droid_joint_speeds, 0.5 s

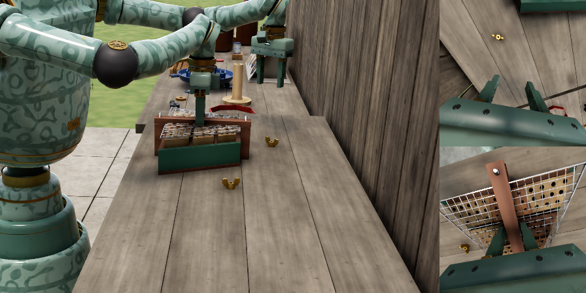R joints 86 1 -79 80 116 -122 -77, 479 52 101, 0 0 -100, -26 97 0, 33. L joints 83 36 -56 71 120 -136 -32, 601 296 154, 1 -1 -100, -93 36 -1, 56. Torso joints 286. Base. Camera 911 -1284 518, -26 91 -33, 96 28 4

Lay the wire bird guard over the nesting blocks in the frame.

[0.11, 0.02, 0.01, 0.02, 0.14, -0.05, 0.06, 0.67, 0.04, -0.11, -0.03, -0.06, -0.01, 0.00, 0.02, 0.49, 0.000, 0.000, 0.000, 0.000]
